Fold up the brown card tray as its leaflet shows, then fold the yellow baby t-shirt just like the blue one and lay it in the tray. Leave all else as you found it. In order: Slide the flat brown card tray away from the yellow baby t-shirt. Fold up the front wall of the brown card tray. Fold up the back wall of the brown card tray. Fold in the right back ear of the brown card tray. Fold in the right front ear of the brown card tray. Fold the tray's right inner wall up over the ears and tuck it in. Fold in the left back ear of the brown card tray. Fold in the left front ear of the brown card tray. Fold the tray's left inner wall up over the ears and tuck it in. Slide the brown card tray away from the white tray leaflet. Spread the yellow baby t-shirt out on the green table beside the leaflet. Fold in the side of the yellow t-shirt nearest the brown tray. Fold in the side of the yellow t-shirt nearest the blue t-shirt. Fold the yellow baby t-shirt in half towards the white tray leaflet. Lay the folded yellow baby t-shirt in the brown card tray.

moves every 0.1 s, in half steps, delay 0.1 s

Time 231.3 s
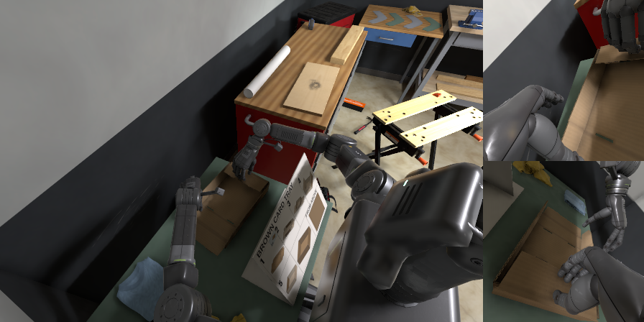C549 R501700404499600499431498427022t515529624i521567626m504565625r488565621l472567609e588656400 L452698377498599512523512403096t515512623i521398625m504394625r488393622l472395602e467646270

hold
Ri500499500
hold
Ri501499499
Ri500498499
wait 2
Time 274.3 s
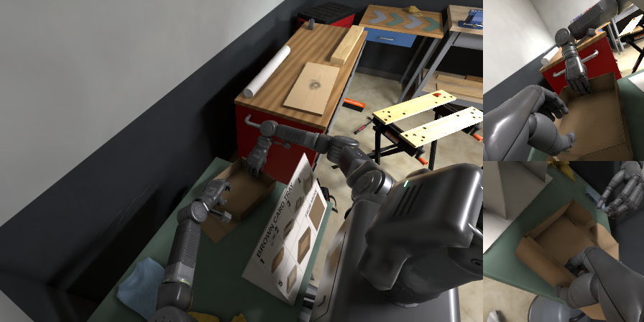C549 R514713416502600502441503419004t516538624i520558625m504557624r488555621l473558608e590657399 L480692373524591535477540411026t515471623i521431625m504430625r488429622l473427609e462648259

L500492500506500500500m500498501
L496490501507500499500m500499500
L490486501511500498500e512530495
L483484499516500500500e519546488
L475486496518500500500e522552486
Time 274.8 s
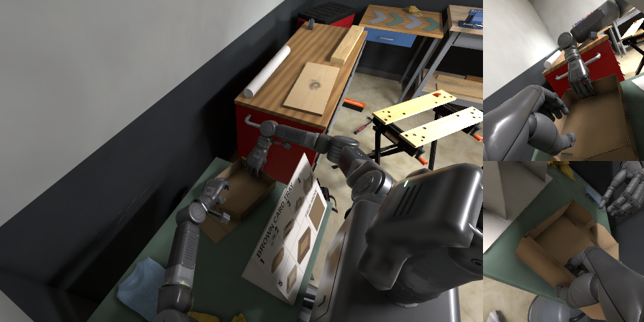C549 R514713416502600502441503419004t516538624i520558625m504557624r488555621l473558608e590656399 L478690374525588541477546414032t515477625i521430625m504429625r488429622l473427609e464654257

L465490491518498500500e525556483
L453496483518494500500e530560479
L442506474520490501500e534560475
L434516462518488503500e537558473
L431528452515486502500e540558473
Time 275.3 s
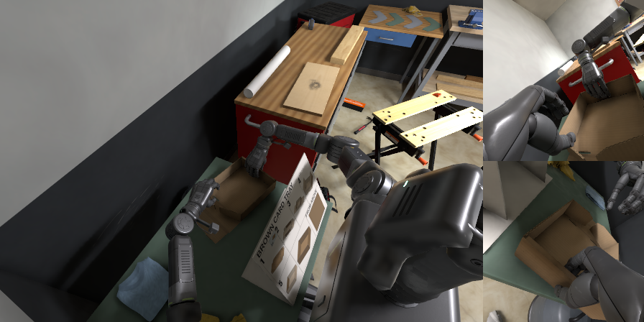C549 R514713416502600502441503419004t516538624i520558625m504557624r488555621l473558608e590656399 L466689371521580557481560423033t515477625i521430625m504429625r488429622l473427609e472670251

L433538445511486504500e540552473
L438544442508486503500e538546474
L443544441505486503500e534540475
L454544445504488502500e531532478
L465536454503490503500e524524482
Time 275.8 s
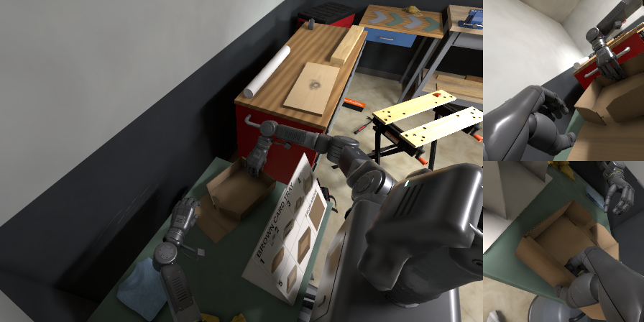C549 R514714416502600502441503419004t516538624i520558625m504557624r488555621l473558608e590657399 L449700356512575565489566426033t515477625i521430625m504429625r488429622l473427609e482682244

L478526466501492502500e518516487
L488512481e510508494
L496502493
hold
hold
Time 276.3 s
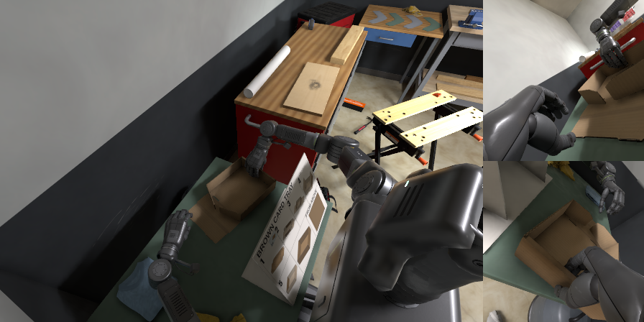C549 R514713416502600502441503419004t516538624i520558625m504557624r488555621l473558608e590657399 L444705351508574567492567426033t515477625i521430625m504429625r488429622l473427609e484684242

R502502499496500501500
R503502500493500504500
R504502502492500507500
R506502500492500507500
R506500500491500505500
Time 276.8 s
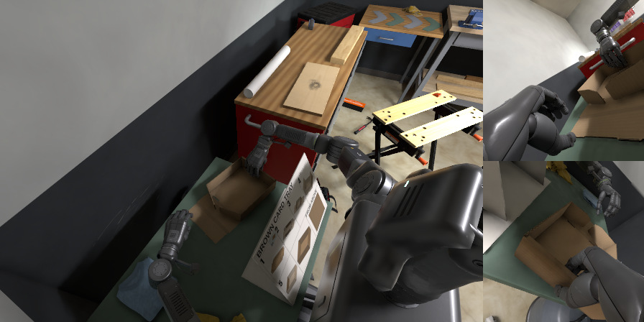C549 R514713416498600497441497419004t516539624i520558625m504557624r488556621l473558608e590657399 L444705351508574566492567426033t515477625i521430625m504429625r488429622l473427609e484684242

R504500502491500505500
R504500502491500505500
R504500502492500507500
R503500500492500507500
R503500500494500505500
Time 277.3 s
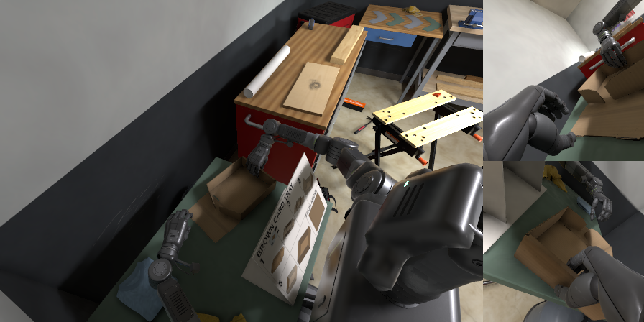C549 R515714417493599490441487420004t516539624i520559625m504557624r488556621l473558608e589658398 L444705351508574566492567426033t515477625i521430625m504429625r488429622l473427609e484684242

hold
R504500499498500501500
hold
hold
hold
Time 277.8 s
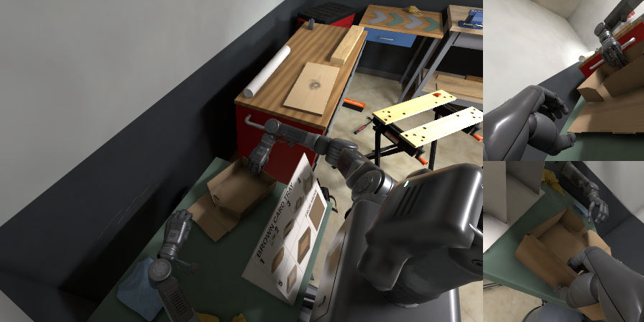C549 R515714417491599487442484420004t516539624i520559625m504557624r488556621l473558608e589659398 L444705351508574566492567426033t515477625i521430625m504429625r488429622l473427609e484684242

R502498499497498500500
R502498499496494501500
R502500499495492504500
R502498499495492504500
R502498499497494503500t499513495i500486495r500497499
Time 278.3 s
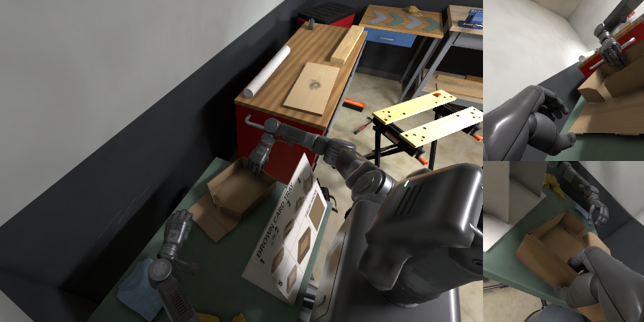C549 R515714417490598484445481418004t516539624i520559626m504557624r488556621l473558608e586659398 L444705351508574566492567426033t515477625i521430625m504429625r488429622l473427609e484684242

R503498500496494501500
R503498500494492502500
R502498499495492504500
hold
hold
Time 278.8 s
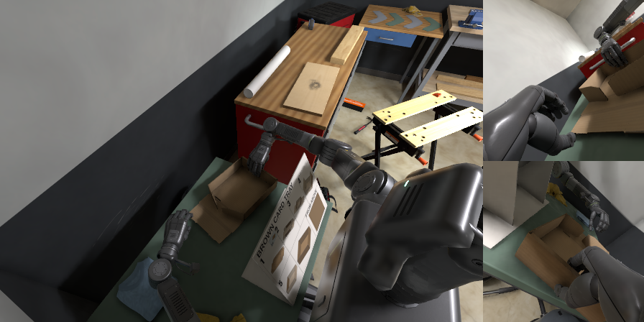C549 R515714418489597480451477416004t517539623i521559626m504557624r487555621l473558608e583660398 L444705351508574566492567426033t515477625i521430625m504429625r488429622l473427609e484684242

hold
hold
hold
Rt499522490i499481491m500492496r501497499 L498502504t500502500i500498500m500499500r500499500l500499500
Rt500527487i499478490m500490495r501496498 L498504510t500503500m500498500r500498500l500498500
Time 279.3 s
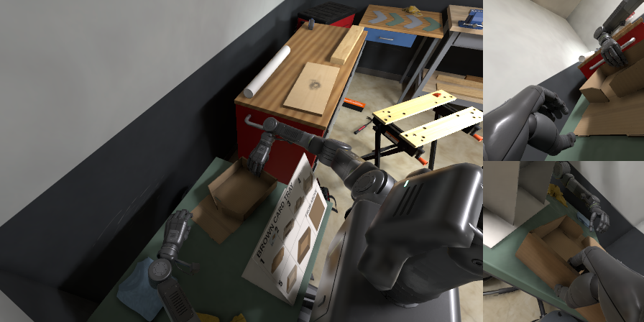C549 R515714417489597480451477416004t517539623i521559626m504557624r487555621l473558608e583660398 L444705351508574566492567426033t515477625i521430625m504429625r488429622l473427609e484684243

Rt501528486i499477489 L498504513501500502500i500498500
L496504514t500502500i500498500m500498500r500498500l500498500
Rm501490495 L496504514m500498500r500498500l500498500
L498504513t500502500i500498500m500498500r500497500l500498500
R502498499497502503500 L496506511
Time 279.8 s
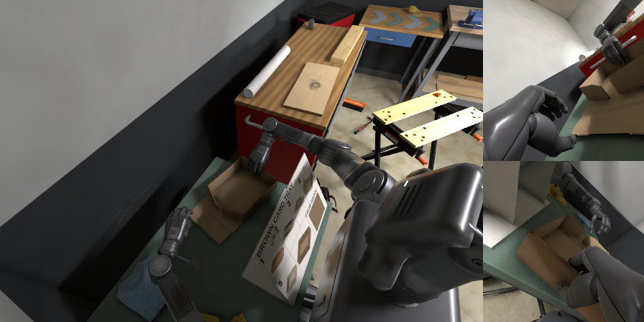C549 R515714417489597480451477416003t517540623i521559626m503557624r488555621l473558608e583660398 L443707355508574567491567426039t515480625i521426625m504426625r488426622l473424610e484682247

R503498500494502502500 L498504513t500502500i500498500m500498500l500498500
R503498500494502502500 L499504508
R502498499495502504500 L502504506t500502500r500499500
R503500500494504505500 L504504505i500499500
R503500500493504504500t500527487 L505504503i500499500m500499500r500498500l500499500
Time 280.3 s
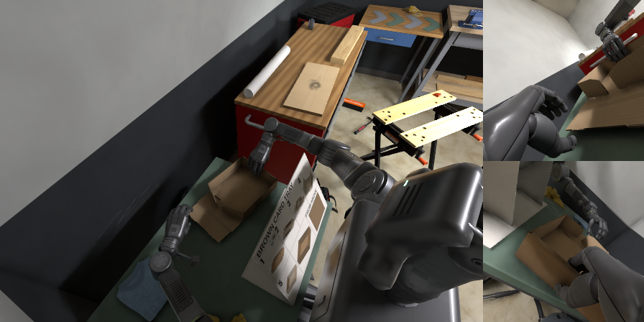C549 R515714418486596476450472418003t517540623i521559626m503557624r488555621l473558608e582660397 L443709358508574567491567426043t515482625i521424625m504424625r488424622l472422610e484681251

R503500500493504504500 L505504503i500499500
R502500499493502504500 L505506503t500501500i500499500m500498500l500498500
R503500497494502502500 L505506503498500501500i500499500m500499500
R503500497495502504500 L505504503
R503500497497502503500
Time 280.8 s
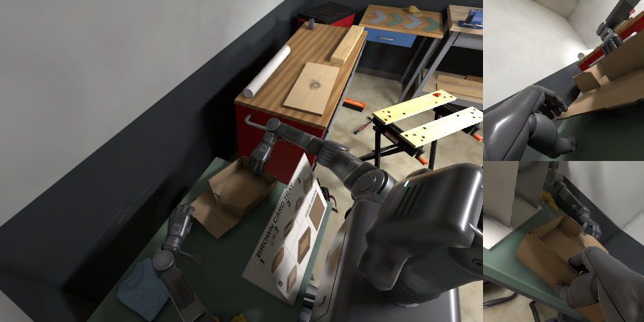C549 R516714418482594471449466421003t516540623i521559626m503557624r488555621l473558608e581661397 L444711359507575566491567426046t515483625i521423625m504422625r488422622l472420610e485681252

hold
hold
L509498508
L516498518
Ri499476489m501489494 L521498524502500499500
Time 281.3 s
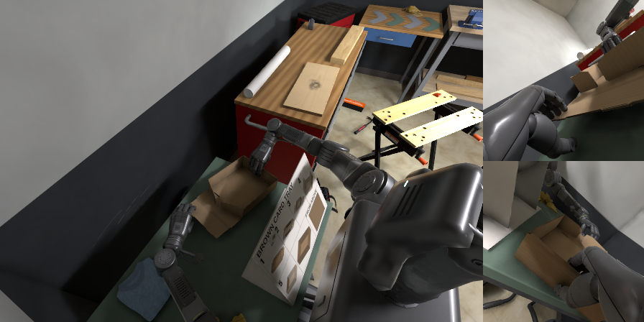C549 R516714418481593470449464422003t516540623i521559626m503557624r488555621l473558608e581661397 L446711362508575566491567426046t515484625i521423625m504422625r488422622l472420610e486681254

L520496523e501498510
L523496523e497496505
L519496521e494494505
L512496514e495494504
Le498498501
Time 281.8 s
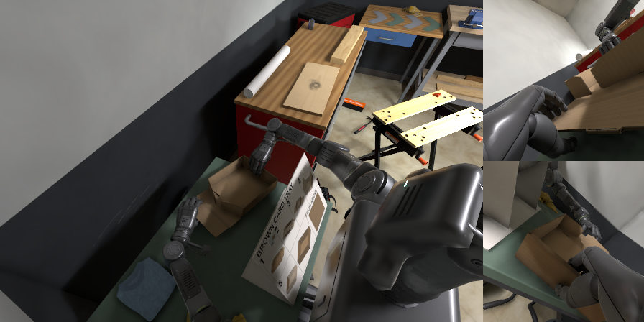C549 R516714418481593470449464422003t516540623i519559626m503557624r488555621l473558608e582661397 L451711368508574566491567426046t515484625i521423625m504422625r488422622l472420610e485680255

hold
Rt500526488
hold
R499498496506502495500t499523490i500478490r500497499
R498498494513504491500t499521491i500480492m501490495
R498498491518504490500t498519492i499481492m501491495r500498499
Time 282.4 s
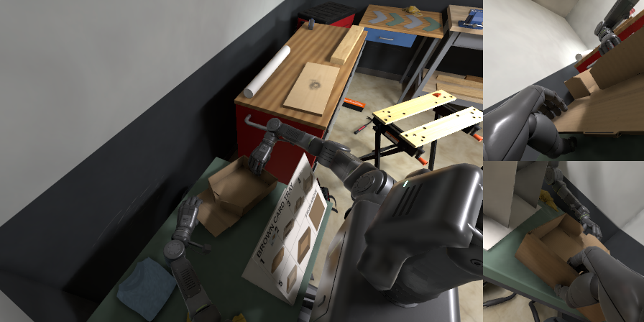C549 R515714418484595474447470421003t517539624i524558626m504556624r488555621l473558608e584661397 L451711368508574567491567426046t515484625i521423625m504422625r488422622l472420610e485680255

R498498491518504490500t497518493i496483492m501493496
R498496491516506488500t498515494i499485494m501494497
R496496493515506490500t498511496i499489496m501496498r500499500
R498498494510502494500t500504498i501497499m500499499
R499498496504500499500t501500499i501502500m499501500r500501500l500501500
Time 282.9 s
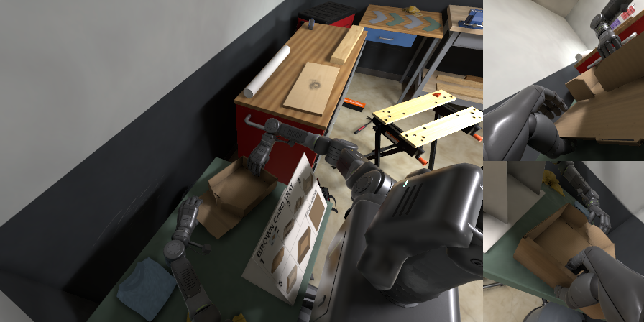C549 R515713417492599488442486420005t515537624i520557625m504556624r488555621l473558608e589659398 L451711368508574567491567426046t514484625i521423625m504422625r488422622l472420610e485680255

Rt501500499i501503500m499502500r500502500l500502500 Lt501500500
Rt500499500i500503500m500503500r500503500l500503500
Rt500499500i500503500m500503500r500504500l500503500 Lt501501500
Rt500496500i500504500m500504500r500505500l500504500
Rt499492500i500505500m500506501r500507500l500507500
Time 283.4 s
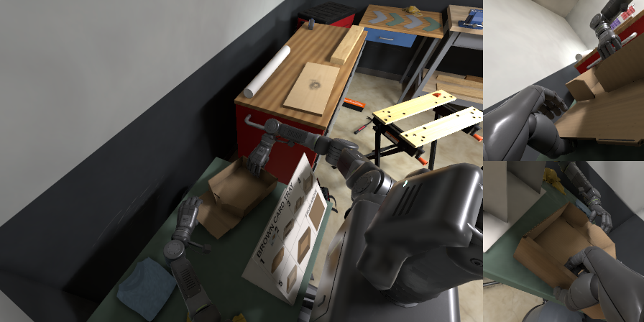C549 R515714417492599489442486420012t516534624i521562625m504560624r488560621l473562609e589659398 L451711368508574567491567426047t515485625i521423625m504422625r488422622l472420610e485680255

Rr500506501
Rt499496501l499504501
Rt500497501i500503501m500503501r500504501l499504501 Lt500499500
Rt500497500i500503500m500504500r500504500l500504500
Ri500503500l500503500
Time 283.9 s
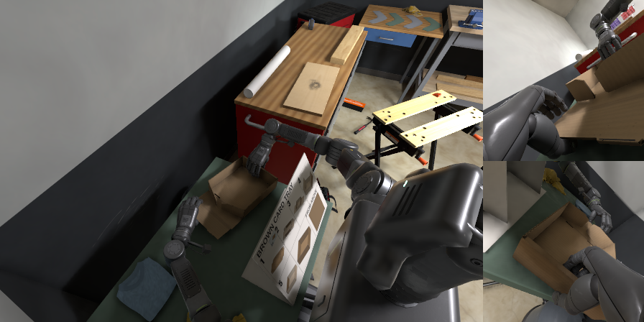C549 R515714417492599488442486420026t515526624i521567626m504567625r488567622l472570609e589659398 L451711368508574567491567426047t515484625i521423625m504422625r488422622l472420610e485680255

Rt500498500
R502494499t500498500i500502500m500502500r500503500l500502500
R502486499t500496500i500504500m500504500r500504500l500504500
R502478499t500497500i500503500m500503500r500503500l500503500
R500474497t500493500i500506500m500506500r500506500l500506500
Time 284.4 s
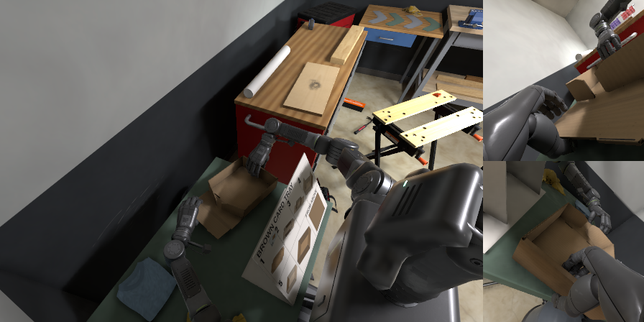C549 R515711417492599489442486420035t515522624i521572625m504572625r487572622l473574609e590658398 L451711368508574567491567426047t515484625i521423625m504422625r488422622l472420610e485680255

R500474497t500497500i500502500m500503500r500503500l500502500
R500474497t500493500i500507500m500507500r500507500l500507500
R500474497t500498500i500502500m500502500r500502500l500502500
R500472494500502497500t500493500i500507500m500507500r500507500l500507500e504484507
R499472493499502496500t500498500i500502500m500502500r500502500l500501500
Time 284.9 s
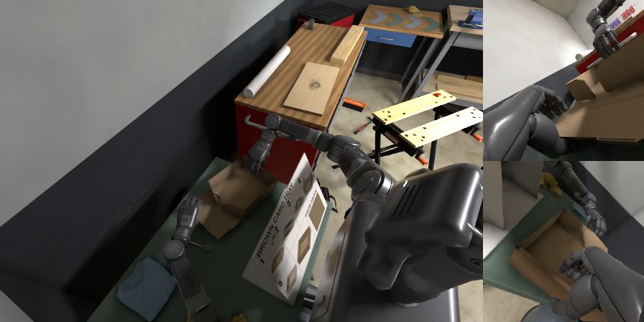C549 R515705417492599489441486420047t515516624i521578625m503578625r487579622l473581609e591655399 L451711368508574567491567426047t515484625i521423625m504422625r488422622l472420610e485680255

R498472494499502496500t500493500i500507500m501507500r500507500l500506500
R496472493499504496500t500498500i500502500m501501500r500501500l500501500
R496470493t500493500i500507500m500506500r500506500l500507500
R496472493500504497500t500498500i500502500m500502500r500501500l500502500
R496472493499504496500t500493500i500507500m500507500r500507500l500504500
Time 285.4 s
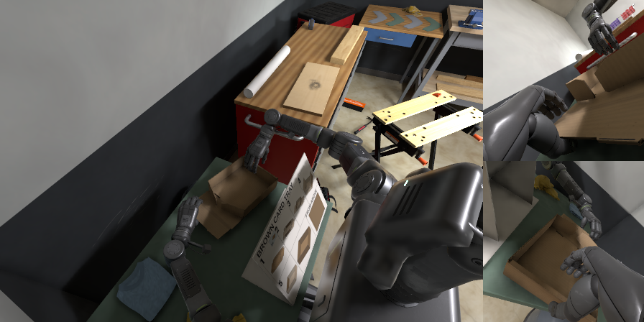C549 R514698416496599488439488422062t515508624i521586625m504585625r487585622l473589609e591653401 L451711368508574567491567426047t515484625i521423625m504422625r488422622l472420610e485680256

R496472495499504496500t500498500i500501500m500502500r500502500
R495472494499502496500t500493500i500506500m500507500r500507500l500506498
R496472493499502496500t501498500i500502500m500502500r500502500l500503499
R496478490t501493500i500507500m500507500r500507500l500506498
R495482491t500498500i500502500m500502500r500502500l500502499
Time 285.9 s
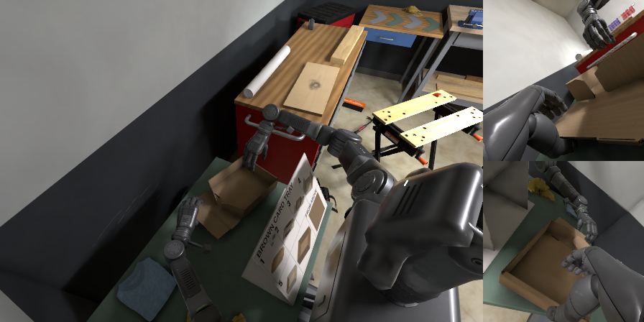C549 R513692415499599487436489424074t515503624i521591626m504591625r487592622l473594608e590651401 L451711368508574567491567426047t515484625i521423625m504422625r488422622l472420610e485680256

R494484490t500493500i500507500m500507500r500507500l500505498
R494486490t500497500i500502500m500502500r500502500l499503499
R494486490t500493500i500507500m500507500r500507500l499507497
R494486490t500490498i500509498m500510500r500510500l499508496
hold
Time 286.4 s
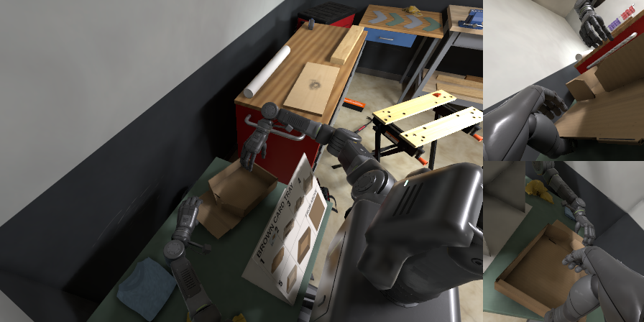C549 R511689413499599487436489424093t515493624i521601625m504601625r487601622l472600604e590651402 L451711368508574567491567426047t515484625i521423625m504422625r488422622l472420610e485680256

Rt500495499i500505499
hold
hold
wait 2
R499496496
R494496490e500494503
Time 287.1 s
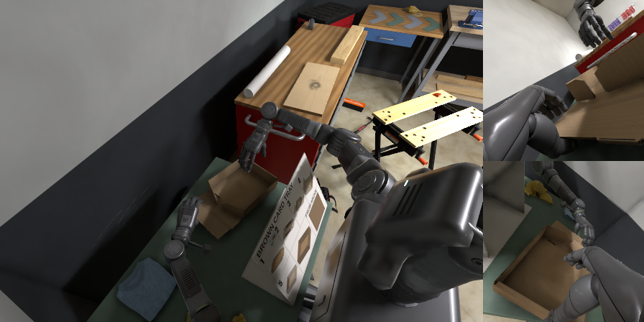C549 R511689413499599487436489424096t515488623i521606624m504606625r487607622l472604602e590651402 L451711368508574567491567426047t515484625i521423625m504422625r488422622l472420610e485680256

R485498483498498501500e493494504
R477498477e490494504
R468498470497496503500e484494503
R461496462498496504500e480492504
R459498456497496503500e477490504
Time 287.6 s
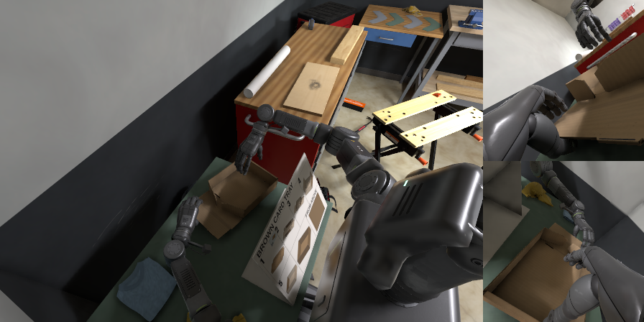C549 R505689407498599485438487422096t515488623i521606624m504606625r487607622l472604602e586649403 L451711368508574567491567426047t515484625i521423625m504422625r488422622l472420610e485680255

R456498450497496503500e471488507
R452496446497494503500e470484508
R453496443496494501500e468480507
R457498442496496501500e467476508
R460498442496498501500e468474507
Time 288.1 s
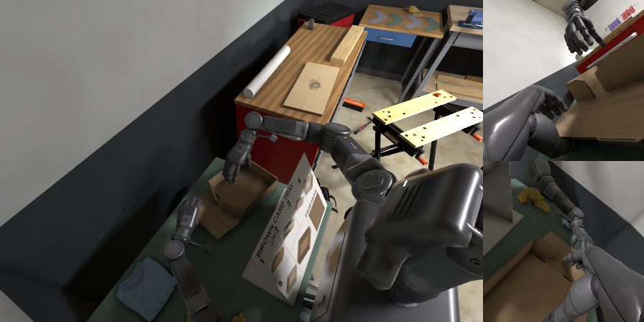C549 R492689394497598482442484420096t515488623i521606624m504606625r487607622l472604602e578644405 L451711368508574567491567426047t515484625i521423625m504422625r488422622l472420610e485680255

R465500443496498498500e468472507
R468500446497500497500e468468507
R473504452499500496500e468464507
R480504456500502494500e473466505
R485506462500504494500e477466504
